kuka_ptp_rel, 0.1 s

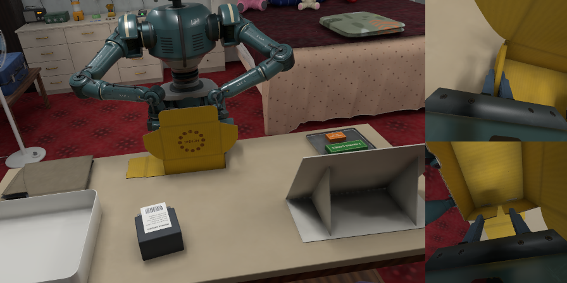R joints 66 36 -84 104 70 -87 -21, 420 -130 883, 0 -1 -100, 100 -3 0, 56. L joints 74 31 -111 110 31 -70 98, 457 94 845, 54 -1 -84, -3 -100 0, 10. Torso joints 443. Base. Camera 1644 -45 1593, -86 8 -51, 13 99 -8

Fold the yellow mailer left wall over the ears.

R: PTP_REL {A1 0.04, A2 0.12, A3 0.01, A4 0.39, A5 -0.06, A6 -0.08, A7 0.25}
R: GRIP(55.7)
L: PTP_REL {A1 -0.32, A2 -0.05, A3 -0.04, A4 -0.14, A5 -0.43, A6 0.01, A7 0.23}
L: GRIP(8.3)
